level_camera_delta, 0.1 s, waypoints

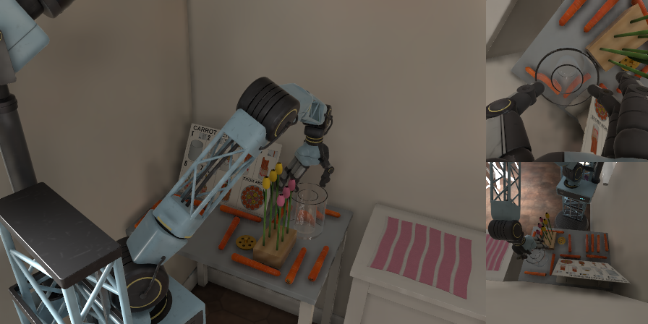R 256 861 1292, 0 100 0, -96 0 -30, 82, tips 0 -55 174, 30 97 176, 0 50 178, -30 97 176. Base. Camera 1806, 1 51 86, 100 -2 0

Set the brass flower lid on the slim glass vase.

R500495510500499501507t500490502i500528481m500495500r500528481 B500500500
